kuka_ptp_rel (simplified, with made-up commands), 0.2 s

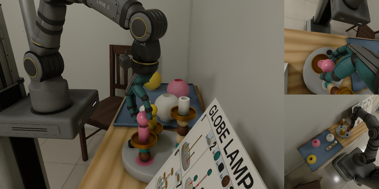R joints 22 22 -7 92 6 76 -164, 420 -197 164, 31 -32 -90, -62 65 -44, 44, tips 13 11 105, 17 68 106, 3 67 106. Torso joints 505. Base. Camera 479 -659 410, -12 92 -38, 99 12 -3

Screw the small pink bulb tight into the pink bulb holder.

PTP_REL {A1 -0.01, A2 0.09, A3 0.01, A4 0.02, A5 0.01, A6 -0.10, A7 0.01}
GRIP(35.1)
SET_thumb({thumb_x -0.1, thumb_y 5.7, thumb_z 0.0})
SET_index({index_x 0.0, index_y -4.9, index_z 0.0})
SET_middle({middle_x 0.0, middle_y -6.1, middle_z 0.0})
